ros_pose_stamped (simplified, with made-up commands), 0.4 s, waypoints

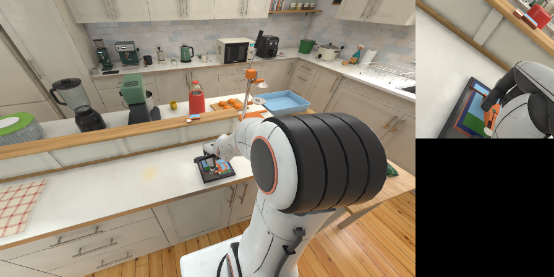R 534 -39 71, 0 0 -100, 100 -2 0, 30, tips 21 31 176, 22 101 178, 9 64 89, -14 60 80, -31 60 72. Base. Head -17 41. Camera 22 131 742, 72 -22 -66, -30 -95 0
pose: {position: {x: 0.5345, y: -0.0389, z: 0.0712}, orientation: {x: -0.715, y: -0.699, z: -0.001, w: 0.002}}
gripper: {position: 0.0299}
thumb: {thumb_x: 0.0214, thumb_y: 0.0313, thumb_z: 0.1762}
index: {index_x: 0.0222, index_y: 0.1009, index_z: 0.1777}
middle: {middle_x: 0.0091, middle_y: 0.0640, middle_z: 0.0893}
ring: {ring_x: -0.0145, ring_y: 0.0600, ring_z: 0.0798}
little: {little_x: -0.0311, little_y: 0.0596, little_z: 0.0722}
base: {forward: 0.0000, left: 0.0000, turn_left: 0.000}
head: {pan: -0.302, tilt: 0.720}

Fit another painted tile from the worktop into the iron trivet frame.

pose: {position: {x: 0.5187, y: -0.0398, z: 0.0540}, orientation: {x: -0.709, y: -0.705, z: -0.001, w: 0.002}}
gripper: {position: 0.0145}
thumb: {thumb_x: 0.0241, thumb_y: 0.0564, thumb_z: 0.1704}
index: {index_x: 0.0248, index_y: 0.0771, index_z: 0.1718}
middle: {middle_x: 0.0091, middle_y: 0.0641, middle_z: 0.0894}
ring: {ring_x: -0.0148, ring_y: 0.0604, ring_z: 0.0796}
little: {little_x: -0.0302, little_y: 0.0590, little_z: 0.0729}
base: {forward: 0.0000, left: -0.0001, turn_left: 0.000}
head: {pan: -0.303, tilt: 0.719}
